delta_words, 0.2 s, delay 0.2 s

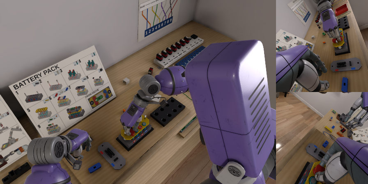R -6 780 495, -2 100 0, -70 -1 -71, 7, tips 15 31 125, 15 62 125, 7 44 63, -10 42 56. L -177 705 357, 0 100 0, -30 0 -95, 19, tips 15 -30 124, 24 -63 125, 6 -64 125, -10 -40 66. Base. Camera 889, 2 73 68, 100 -3 0

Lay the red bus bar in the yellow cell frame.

R down 5 close 7t501504499i500496499m500500500r500499500 L right 0 open 1t500500500i500500500r500500500
